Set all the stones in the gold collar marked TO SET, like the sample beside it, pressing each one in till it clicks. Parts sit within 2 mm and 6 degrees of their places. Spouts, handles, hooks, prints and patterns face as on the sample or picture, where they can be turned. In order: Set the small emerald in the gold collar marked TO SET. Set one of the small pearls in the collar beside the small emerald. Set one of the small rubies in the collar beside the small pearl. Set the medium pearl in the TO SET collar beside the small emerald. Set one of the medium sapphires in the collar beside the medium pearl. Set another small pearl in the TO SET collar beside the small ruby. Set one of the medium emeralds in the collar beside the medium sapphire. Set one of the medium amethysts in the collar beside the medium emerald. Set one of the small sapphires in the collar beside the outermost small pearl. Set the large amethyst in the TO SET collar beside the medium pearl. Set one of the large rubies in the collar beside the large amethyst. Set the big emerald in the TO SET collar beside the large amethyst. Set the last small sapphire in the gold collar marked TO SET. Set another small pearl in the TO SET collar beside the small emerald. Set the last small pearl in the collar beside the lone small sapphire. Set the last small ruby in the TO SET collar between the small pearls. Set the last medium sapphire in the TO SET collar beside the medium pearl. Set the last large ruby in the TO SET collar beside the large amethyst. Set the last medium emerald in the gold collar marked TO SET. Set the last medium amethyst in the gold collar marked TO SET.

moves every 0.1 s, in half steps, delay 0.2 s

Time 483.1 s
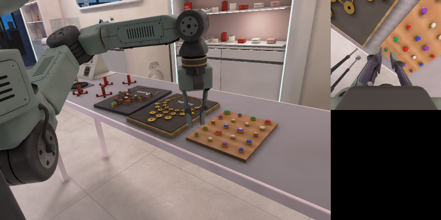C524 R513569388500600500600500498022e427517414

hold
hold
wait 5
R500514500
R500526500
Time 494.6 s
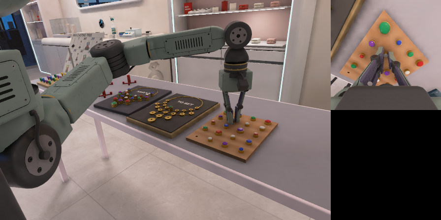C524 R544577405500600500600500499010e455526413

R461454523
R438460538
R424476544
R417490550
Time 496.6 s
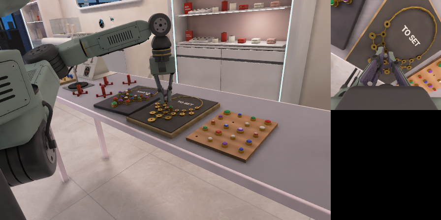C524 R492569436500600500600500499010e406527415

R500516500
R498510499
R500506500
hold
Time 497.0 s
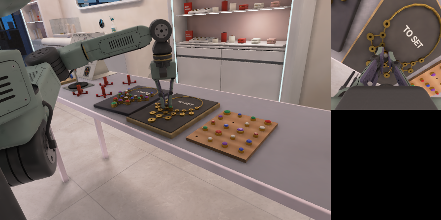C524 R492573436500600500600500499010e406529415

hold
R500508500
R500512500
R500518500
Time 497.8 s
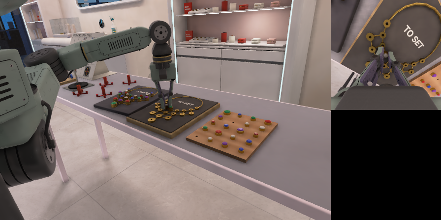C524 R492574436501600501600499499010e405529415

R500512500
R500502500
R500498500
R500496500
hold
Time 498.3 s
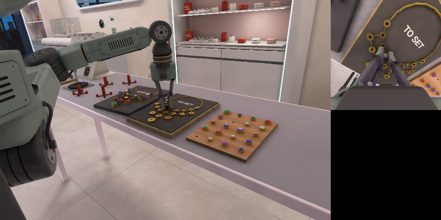C524 R492574436500600500600500499010e406529415

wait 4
R500496500500500500510
R500496500500500500507
R500498500
hold
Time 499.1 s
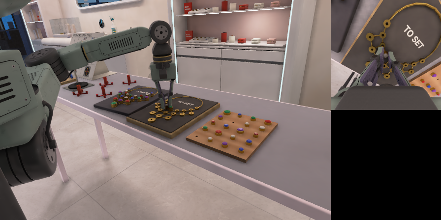C524 R492574436500600500600500499012e405529415

R500496500
R501482498
R512474490
R531472475500502500500
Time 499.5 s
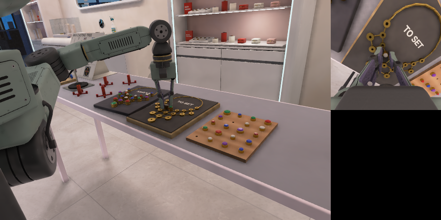C524 R492573436500600500600500499017e406529415

R552478455500504500505
R569486439
R579496432500504500500
R584500428500504500500
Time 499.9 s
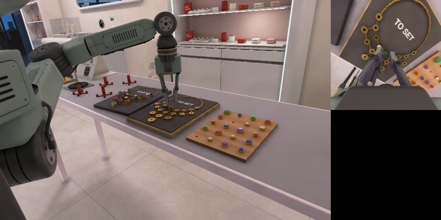C524 R499567430500600500600500497018e411525416

R584500426500504500500
R581502429500506500500
R571510440
R551524456
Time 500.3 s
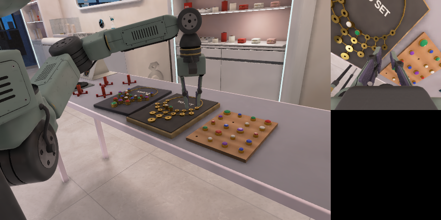C524 R516567415500600500600500494023e427522416

R531528473499502497500
R515528488
R504518496
R500508500500500500500
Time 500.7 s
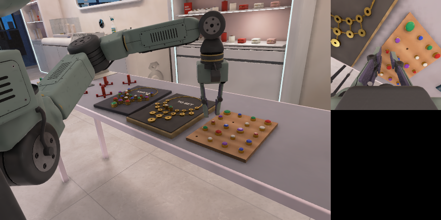C524 R528571404500600500600500492023e439523416

hold
hold
R500512500
R500524500
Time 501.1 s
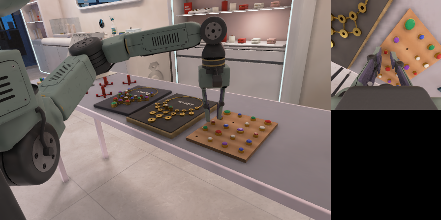C524 R528573404500600500600500492023e440524416

R500524500
R498516499
R498508499
hold
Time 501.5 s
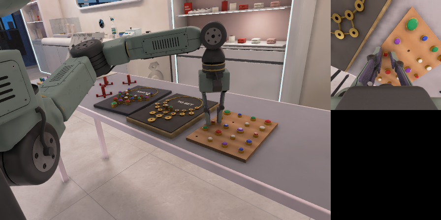C524 R528577404500600500600500492022e439526416

hold
R500500500500500500478
hold
hold
hold
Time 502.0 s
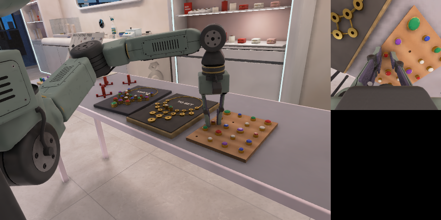C524 R528578404500600500600500492022e439527417

hold
hold
hold
hold
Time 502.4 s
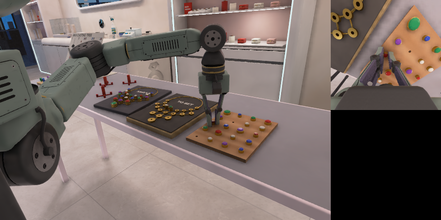C524 R528578404500600500600500492011e439527417

hold
hold
R500494500
R500486500
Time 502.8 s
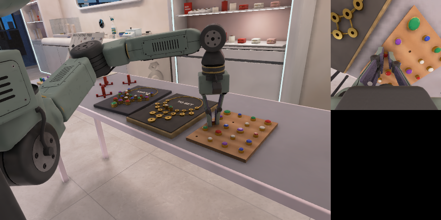C524 R528578404500600500600500492011e439527417

R496472503
R491458509
R476452526
R454456546
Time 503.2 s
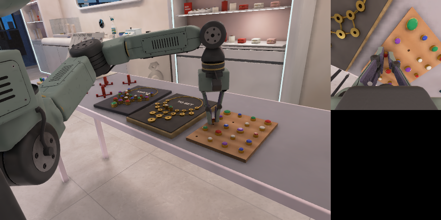C524 R528575404500600500600500492010e439525416

R434470563
R426486570
R424496574
R426500575
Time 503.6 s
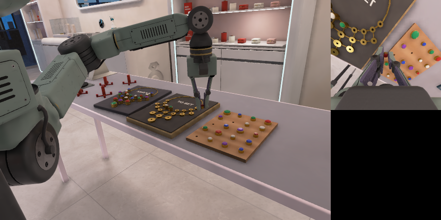C524 R519566413501600500600500492010e430522416

R424500576
R426502570
R436504564
R449506553
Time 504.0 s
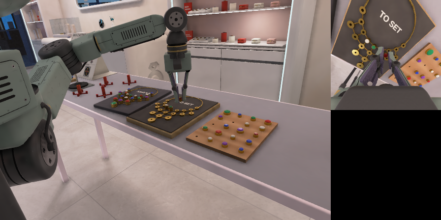C524 R503565429501600500600499492011e415524416

R464512536
R480516517
R492514507
hold
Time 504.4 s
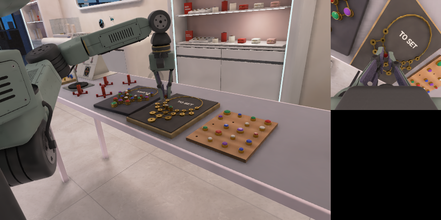C524 R491567441500600500600500492011e407527415

hold
hold
R500512500
R500524500
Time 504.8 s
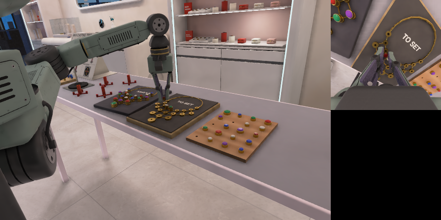C524 R490569441500600500600500492010e406527415

R500524500
R500516500
R500510500
R500506500
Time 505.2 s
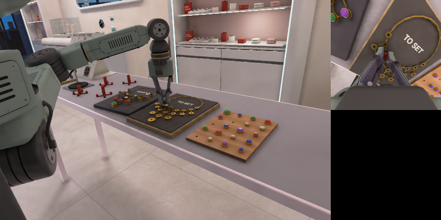C524 R490573442500600500600500492010e406529415

R500504500
hold
hold
R500508500
R500512500
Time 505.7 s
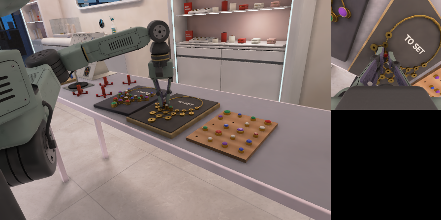C524 R490574441500600500600500492010e405530415

R500520500
R500526500
hold
hold
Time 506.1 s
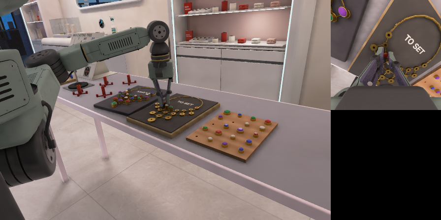C524 R490574441500600501600500492010e405530415

hold
R500514500
R500502500
R500498500
R500496500
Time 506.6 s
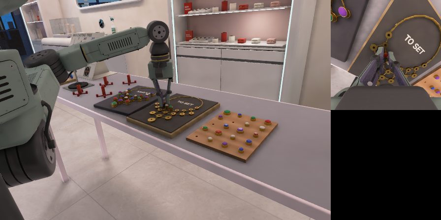C524 R490574441501600501600499492010e405530415

hold
hold
hold
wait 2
R500496500500500500510
